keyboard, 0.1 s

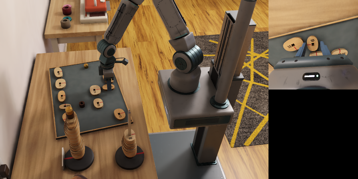R -125 979 1109, 0 100 0, 14 0 -99, 50. Base. Camera 1014, 0 67 74, 100 -1 0

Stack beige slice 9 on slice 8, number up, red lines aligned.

> f2
